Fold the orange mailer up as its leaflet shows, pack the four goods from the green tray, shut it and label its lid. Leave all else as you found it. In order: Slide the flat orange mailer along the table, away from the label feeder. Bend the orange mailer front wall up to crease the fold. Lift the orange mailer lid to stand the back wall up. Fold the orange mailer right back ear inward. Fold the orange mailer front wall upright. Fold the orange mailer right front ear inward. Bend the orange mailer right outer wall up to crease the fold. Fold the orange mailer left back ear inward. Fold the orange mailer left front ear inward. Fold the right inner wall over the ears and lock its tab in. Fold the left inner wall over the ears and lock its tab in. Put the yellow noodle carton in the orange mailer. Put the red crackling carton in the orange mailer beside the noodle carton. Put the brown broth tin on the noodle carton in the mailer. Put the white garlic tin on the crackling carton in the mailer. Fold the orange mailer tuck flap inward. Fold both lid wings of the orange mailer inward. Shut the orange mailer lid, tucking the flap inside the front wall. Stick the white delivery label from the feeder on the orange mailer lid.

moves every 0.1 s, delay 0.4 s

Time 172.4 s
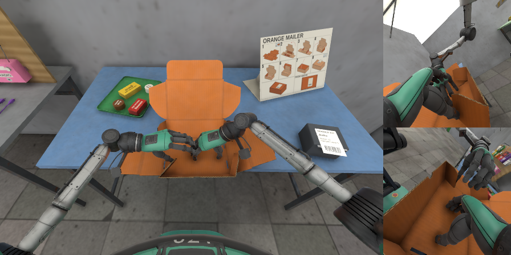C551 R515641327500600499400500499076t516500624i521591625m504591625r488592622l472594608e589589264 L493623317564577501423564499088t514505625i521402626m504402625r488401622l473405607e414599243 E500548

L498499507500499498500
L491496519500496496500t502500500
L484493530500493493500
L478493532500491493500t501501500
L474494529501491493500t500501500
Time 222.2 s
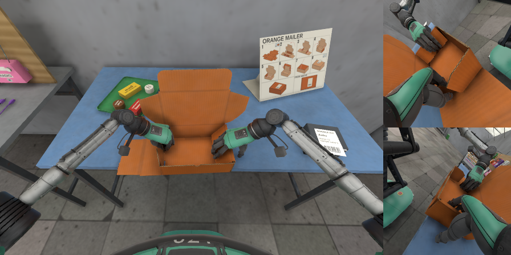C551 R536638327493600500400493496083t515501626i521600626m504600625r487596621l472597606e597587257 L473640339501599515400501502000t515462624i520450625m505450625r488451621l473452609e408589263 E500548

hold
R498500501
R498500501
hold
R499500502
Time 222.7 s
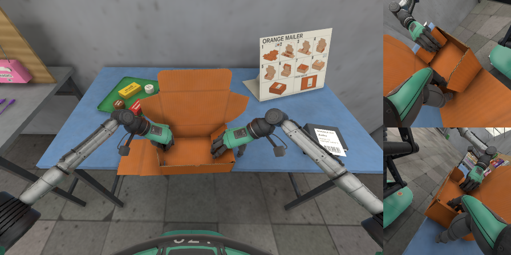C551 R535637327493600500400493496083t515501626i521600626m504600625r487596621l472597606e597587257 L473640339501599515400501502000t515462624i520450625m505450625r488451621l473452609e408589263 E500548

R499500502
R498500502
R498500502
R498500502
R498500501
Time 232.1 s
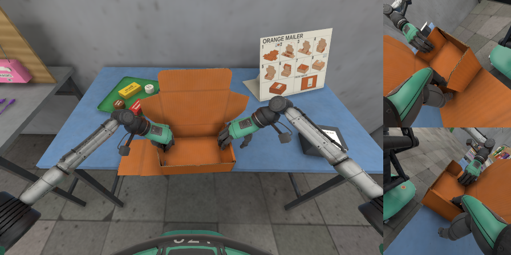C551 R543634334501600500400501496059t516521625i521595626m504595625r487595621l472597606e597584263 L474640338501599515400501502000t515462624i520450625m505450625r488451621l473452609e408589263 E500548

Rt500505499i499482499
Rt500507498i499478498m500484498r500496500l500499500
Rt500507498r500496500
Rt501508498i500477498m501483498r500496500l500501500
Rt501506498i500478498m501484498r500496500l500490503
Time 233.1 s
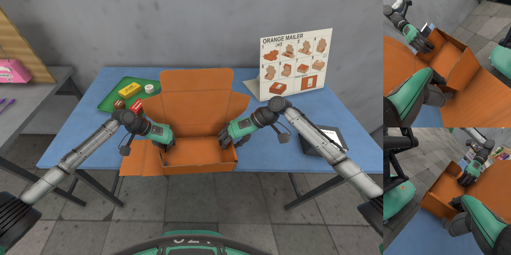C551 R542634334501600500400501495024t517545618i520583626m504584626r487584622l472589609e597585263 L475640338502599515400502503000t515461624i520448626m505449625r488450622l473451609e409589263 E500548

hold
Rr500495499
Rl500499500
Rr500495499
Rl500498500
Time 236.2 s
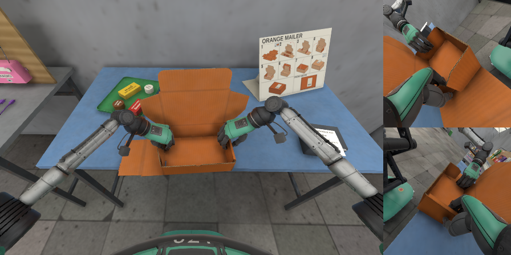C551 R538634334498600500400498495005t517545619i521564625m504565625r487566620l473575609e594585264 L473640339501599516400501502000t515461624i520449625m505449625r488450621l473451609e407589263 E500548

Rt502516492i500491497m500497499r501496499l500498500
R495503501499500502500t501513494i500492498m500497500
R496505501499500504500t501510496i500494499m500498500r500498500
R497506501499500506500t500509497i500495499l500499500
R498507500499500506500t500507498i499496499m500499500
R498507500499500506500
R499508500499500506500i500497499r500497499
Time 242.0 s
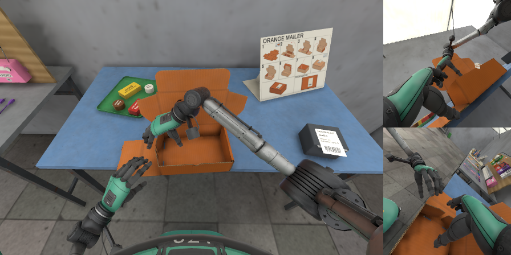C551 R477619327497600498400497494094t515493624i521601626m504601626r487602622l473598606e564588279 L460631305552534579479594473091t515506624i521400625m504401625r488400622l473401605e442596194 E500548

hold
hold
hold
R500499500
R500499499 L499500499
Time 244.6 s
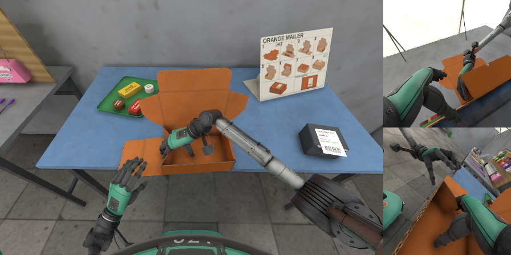C551 R489641328497600498400497494093t515493624i521601625m504601626r487602622l472602604e570592272 L458633306546523586489597480096t515512623i521395624m504394625r488393622l472396602e444598197 E500548

R500506500
Rl500499501
Ri500500501l500502499
Rl500499501
Rl500500501
hold
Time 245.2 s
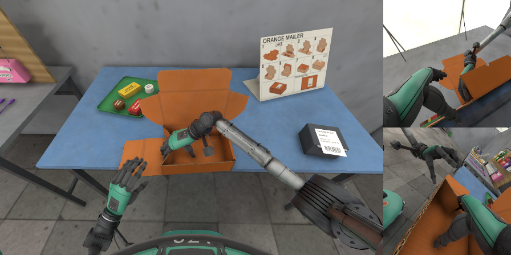C551 R489642328497600499400497494094t515492624i521601625m504601625r487602622l472602603e570592272 L458633306546523586489597481096t515512623i521395624m504394625r488393622l472396602e444598197 E500548

R501507499l501498501
R501508500
Rt500502500 L499500505500501499500
R502509500 L497501513
Rl499500500 L495501520
R502510499t500503501m500501500 L494501523501500499500
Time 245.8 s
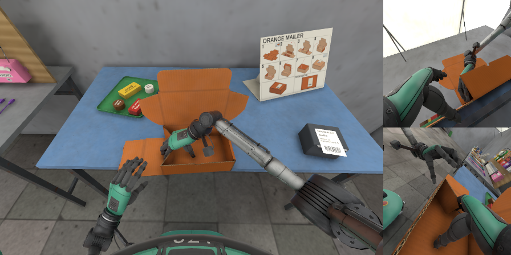C551 R489642328497600499400497494095t515491624i521601626m504601625r487602622l472601604e570592272 L458633306546523586489597481096t515512623i521395624m504394625r488393622l472396602e444598197 E500548

Rt500504501i500500499l499501500 L495501519
Rl499502499
Rt500505501l499503499 L499494505499501501500t499499500
L500484504498503501500t498499500
L502473507496505502500t498498501e486494489
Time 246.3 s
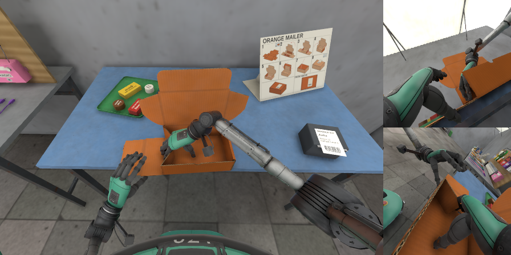C551 R488642328497600499400497494095t515490623i521601626m504601625r487602622l473599605e570592272 L457633313547521585490598481096t515512623i521395624m504394625r488393622l472396602e443601203 E500548

Rt500505501 L505466511495506503500t497498501e481493489
Rt500506502l500501499 L511463513495506504500t497496501e480494492
Ri500500501 L519465512495506504500t498495502
Rl500502499 L524468511495505503500
Rm501501501 L528472509497504502500t500496501
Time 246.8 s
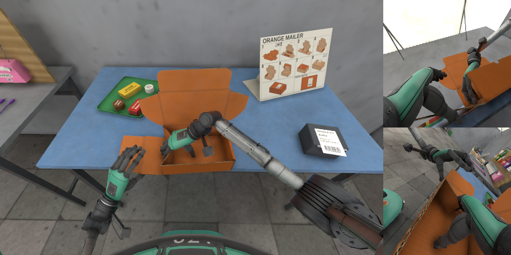C551 R489642328498600499400498495095t515491624i521601625m504601625r487602622l472600604e569592273 L456628316550524583488597479096t517515622i521395624m504394625r488393622l472396602e440600203 E500548

Rt500506501l499504498 L523481506498503501500
L512490504
Rt500506501 L497503500501500499500t504494502
R500510499m500503500 L481516496502498498500t505493503e503500498
Rl500499500 L473527490503496497500t505494503
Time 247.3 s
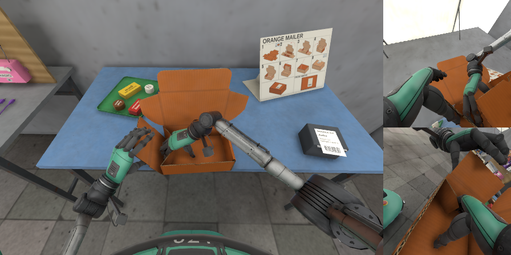C551 R489642328498600499400498495094t515492624i521601626m504601625r487602622l472601604e570592272 L467611321556534575480594473096t511514622i521395624m504394625r488393622l472396602e432598201 E500548

L473532484504495497500t505497501
Rl500499501 L480530477504495497500t504499500
Rm499504500l500502499 L487524469503495497500
Ri501499499 L494516471t500502499e510492484
Rl500499500 L498508484501498499500t498504499e503495491
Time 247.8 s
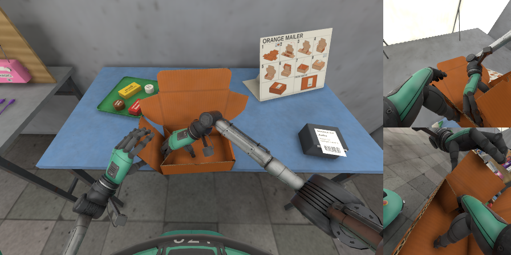C551 R489642328498600499400498495094t515492624i521601626m505600626r487602622l472603603e570592272 L463615319556532577482595474096t514509624i521395624m504394625r488393622l472396602e433598200 E500548

Rm499504500l500497502 Le499499498
hold
Ri500501500m499505500l500501500 Lt499501500
Rt500507502l500498501
hold
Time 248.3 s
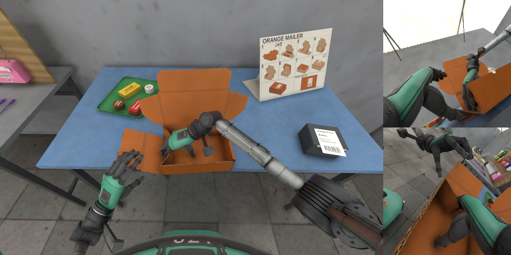C551 R489642328498600499400498494093t515492624i522600625m504600625r487602622l472602603e569592273 L457624307551525582487597478096t516511623i521395624m504394625r488393622l472396602e439596195 E500548

Ri499500501 L499501502
hold
Rm499506499 L499501502
Rl501499500
hold
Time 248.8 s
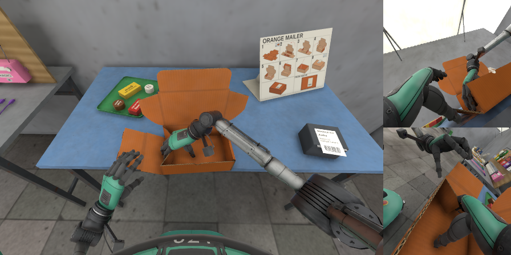C551 R489642328498600499400498494093t515493625i522601625m504600625r487602622l472600605e570592273 L457624307551525582487597478096t515513623i521395624m504394625r488393622l472396602e439596195 E500548

hold
Rl500499500
R501506499t500505501i500500499m499506500 L494500501498502495500t500497501i500501500m500501500r500502500l500501501
R502499499 L484499502495504485500t500489503i500505502m500503501
R500493498500500502500m500506500 L474500502494505478500t500496501i500503501m500504500r500504500l500502501
R493487498m501500500 L471501501493506475500t500491502i500507502m500504500
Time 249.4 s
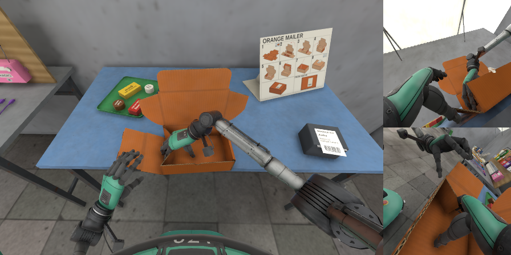C551 R489642328498600499400498494093t515493625i521601626m504601625r487602622l473598605e570592273 L457625308551525582487597478096t515512623i521395624m504394625r488393622l472396602e439596195 E500548

R487481498t500499499m501496500l500499501 L470504500493507475500t500501499i500502500m500500499r500501500l500499500e483504515
R482475499t500496499i500500501m500495500l500501501 L470506500493508475500t500501500m500499500r500503500l500502501e481504517
R484469499t500495499 L471510501494509476500t500493501i500502500m500502500r500506500l500505503e482505520
R491462499l499503499 L474514501493510476500t500499500i500500499r500501500l500501501e487507522
R506462500t500501500r500498500l499501499 L480517502493511477500t500498499i500504500m500508500r500504500l500502501e493508524
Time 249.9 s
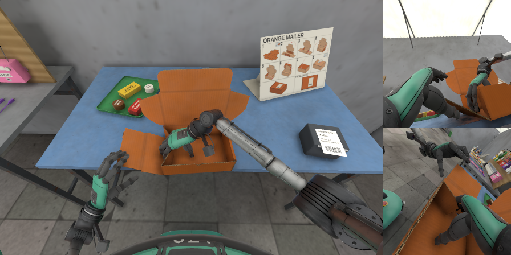C551 R487637327497600499400497494090t515498625i521601625m504605625r487602622l473598605e570592272 L446625307565513575518593469089t515503625i521402626m504398625r488397622l472398603e433598199 E500548

R523468502t500508502i500496501m500498501l499502499 L488519502492512478500t500501499m500505500r500504500l500504502e498508526
R540481502t500504500i500497500m500494501r500496500l500498501 L500520502491513480500t500499499i500505500m500509500r500510500e503508526
R553493503t500503499i500497499m500494500r500496500l500501500 L513518503491514483500t500496500i500504500m500505500r500504500l500504502e510507522
R560503503t500499499i500498499r500496500l500497502 L521513504492513488500i500504500m500505500r500504500l500504502e512506516
R562507504t500501499i500497499m500496499r500496500 L523507504494510493500t500495500i500504500m500505500r500504500l500504502e509504508
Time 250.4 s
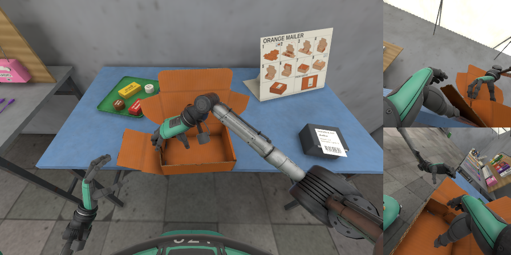C551 R485622327497600500400497494092t515494625i521601626m504602625r487601622l472599605e569589276 L435630307577492563545577455084t515502625i521403626m504402625r488401622l472402606e428601208 E500548

R550516503t500503500i500495500m500496500r500496500l500497502 L517502502496507497500t500496500i500504500m500504500
R528532501t500504500i500498500m500499500l500497502 L509501500t500496500
R510542500t500501500i500498500m500498500l500501500 Lt500493500i500503500m500502500
R501543500t500503500i500497500l500498501 Lt500499500i500501500m500501500
R500535500t500509500i500494500m500497500 Lt500493500i500504500m500502500
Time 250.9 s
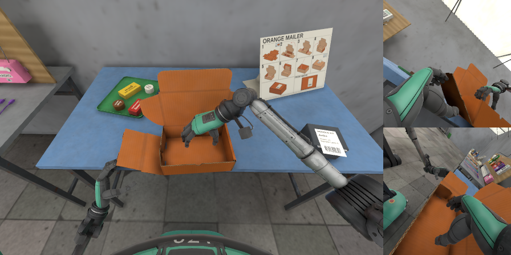C551 R514622329496600500400496495080t515499624i521594625m504593625r487594622l472597606e588587268 L443636308586480547549558435070t515496625i521411626m504412625r488411622l472410609e432604218 E500548

R499526500t500501500i500499500m500500501 Lt500502500i500499500m500499500
R500516500t500498500 Li500499500
R500508500i500503500m500501500
hold
Rt500497500 L500500501
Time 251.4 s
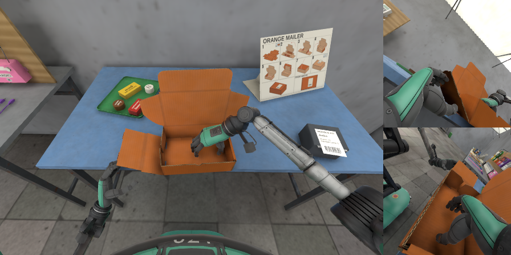C551 R517639328496600499400496494069t515506625i521589625m504591625r487593622l472594608e588589265 L444636308586481547548558434062t515491625i521414626m504414625r488412622l472410609e432604217 E500548

hold
Rt500497500
Rt500496499
hold
Rt500495499 L501499500
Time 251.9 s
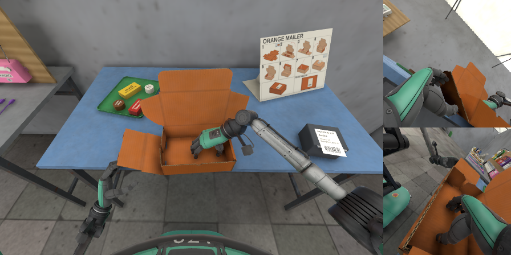C551 R516641329497600499400497494073t515504625i521592625m504592625r487593622l472594608e587590265 L444636309586481547548558435067t515494625i521412626m504412625r488412622l472410609e432604218 E500548

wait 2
Rt500496500
L500500500
hold
R501505499
R501507499
Rt499499500
hold
R502507500t500500501
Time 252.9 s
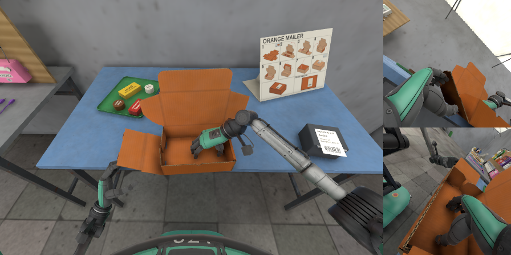C551 R516641329497600499400497494077t515500624i521592625m504592625r487593622l472594608e587590265 L444636308586481547548558435067t515494625i521412626m504412625r488412622l472410609e432604218 E500548

hold
Rt500501501
R502508499t499501500 L508495503500503501500
R502509499 L522487507501508504500
R502510499t499502500 L534481510501513506500
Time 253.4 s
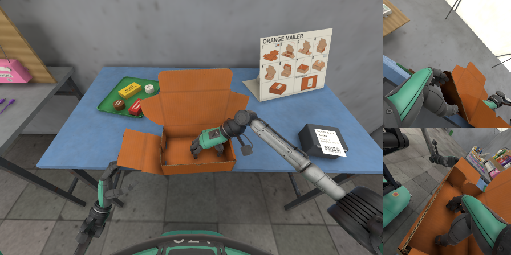C551 R516642329498600500400498494077t515500624i521592625m504592625r487593622l472594608e586590265 L444636309586481547548558435067t515494625i521412626m504412625r488412622l472410609e432604218 E500548

L538479512501514506500
R502510499t499503500 L538480510503514506500
L537481508506514506500e493501509
L534485505507511504500e497502510
Rt499504500 L530489503507505499500e508503507
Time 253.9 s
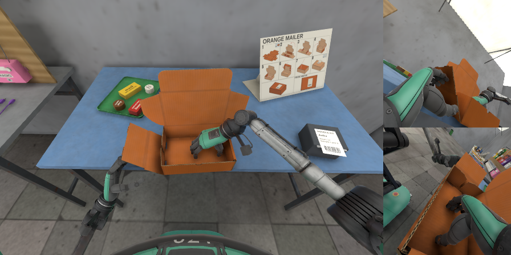C551 R516642329499600500400499495077t515500624i521592625m504592625r487593622l472594608e586590265 L453631311592485535537561430067t515494625i521412626m504412625r488412622l472410609e432604217 E500548

Rt499505501 L524491503505499496500i500501500e517503504
L518493507503495496500e517502501
R502510499 L512494510501494503500e508500496
Rt498505501 L509495510500496513500
Rt499506501 L508495507500498521500
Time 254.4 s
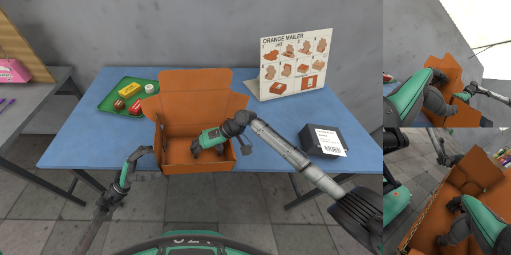C551 R516642329499600500400499495077t515500624i521592625m504592625r487593622l472594608e586590265 L471623313597486519524570432067t515494625i521412626m504412625r488412622l472410609e433605221 E500548

L508495504500499524500
L509495501500498525500t499499500
Rt498507500 L509495501501498526500t498499500
Rt498508500 L509497501500498526500e474489485
Rt499508501 L509498502498497525500r500502500l500502500
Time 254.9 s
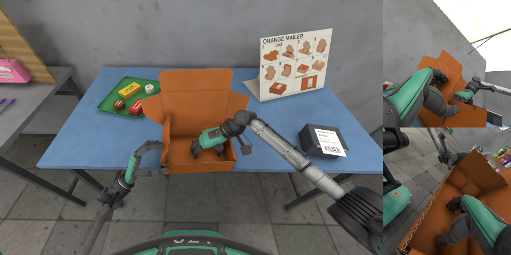C551 R516642329499600500400499495077t515500624i521592625m504592625r487593622l472594608e587590266 L476621316597507525512575435068t516495625i521413625m504412625r488412622l472410609e432604216 E500548

Rm501500501 L509499501497496524500t499494500i500503500m500502500r500505500l500505500
Rt499508501 L508500501497496524500l500505500
Rt499509501 L509501501498497525500t499494500
Rm501499500 L509503502498498525500t499495500i500502500m500503500r500503500l500502500e444474521
L508504501499499523500t499497500r500503500l500502500e444472530
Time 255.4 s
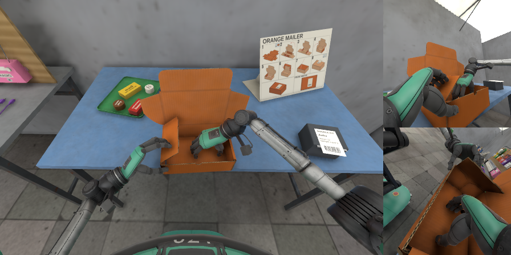C551 R516642329499600500400499495077t515500624i521592625m504592625r487593622l472594608e586590266 L479620316583547529483572433068t516495625i521413625m504411625r488414622l473412609e419598209 E500548

L506503501500499519500r500503500e468482522
Rm500499500 L506503501500499515500t499500500
Rt498510500 L506503502500498514500t499500500m501503500r500504500l500502500
L506506502499497518500
Rm499499500 L505508502498495522500
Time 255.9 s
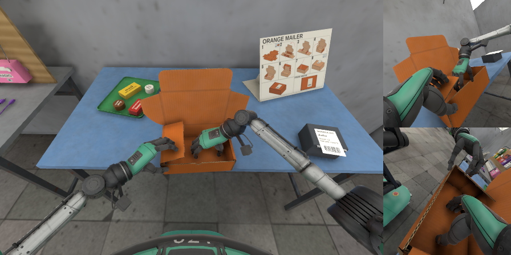C551 R516642329499600500400499495076t515501624i521592625m505592625r487593622l472594608e586590265 L481622316560574530460560431061t516490625i521416625m503412625r488417622l473417609e400589216 E500548

L504511503497493524500
Rt499510501 L503511503497492524500t499502500i500496500m500498500r500492500l500496501
L501510502496495521500l500491500
L500509500496500517500t500503500
Rt499510501 L497508498494511511500m500499501
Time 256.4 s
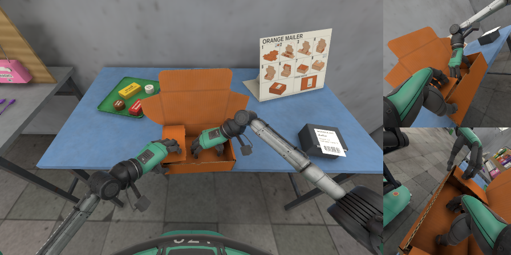C551 R516642329499600500400499495076t515501624i521592625m504592625r487593622l472594608e586590266 L483625316529590532447543427060t516491625i521417625m504415625r488419622l473419609e417597210 E500548

L495507496492520505500m500499501
L493505496493524501500t500501500
L493504497494522499500i500499500e464490528
L494502497495522499500m500503500
L495502498495522500500
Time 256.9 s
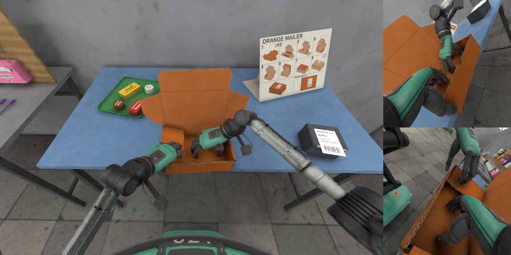C551 R516642329499600500400499495075t515502624i521592625m504592625r487593622l472594608e586590266 L482629315507596526435524428066t515493625i521413626m504411625r487412622l473410609e424601212 E500548

L496502499496521500500m500504500
L496502501496519500500t500501500
Rm500500501 L495503509496516500500
Rt499511501 L495503518495513501500t500499500i501502500m500501500r500501500l500501500
L496503523496511501500t500497500r500504500l500504500
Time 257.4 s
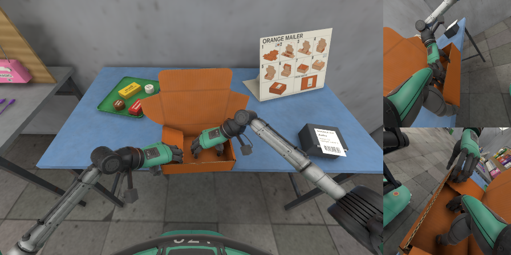C551 R516642329499600500400499495075t515502624i521592625m504591625r487593622l472594608e586590266 L480630312515598513412519456068t515494625i521412626m504409626r487411622l473410609e406596227 E500548

Rm500501500 L498503524497511501500t500495500i500502500
L500504522499513501500t500495500i500502500m500502500r500500499
L502503519500514501500t500495500i500503500m500503500r500500499l500502500
L502502512500510500500t500496500i500504500m500503500r500501500
L501502506500505500500t500496500i500504500m500503500l500503500
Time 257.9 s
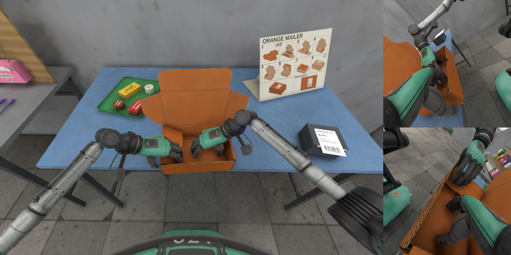C551 R516641329499600500400499495075t515502624i521592625m504591626r487593622l472594608e586590266 L478631318516599503404517479067t515493625i521413625m504410625r488413622l473413609e404594242 E500548

Lt500497500i499505500m500503500l500503500
Lt500503500i499502500m500504500r500501500l499498500
Lt499504500i499502500r500501500
L499502503t500494499i500505500m500502499r500505500l500501500
L498505504500500501500t500492499l500503500
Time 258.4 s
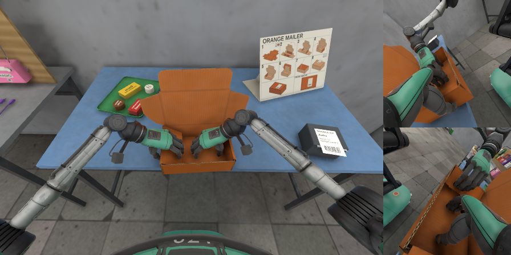C551 R517641329499600500400499495075t515502625i521592625m504592625r487593622l472594608e586590266 L479631324516599501401516495058t515486625i521414625m504413625r488414622l473417609e408593253 E500548

L497508505i500504500m500501500
L497509506500500502500t500494500i499505500m500502500r500503500l500502500
L498508506499500502500i499505500m500502500r500503500l500502500
L498507504499500502500i500506500m500503500r500503500l500503500
Rt498510500 L497507503500500502500t499496500m500503500
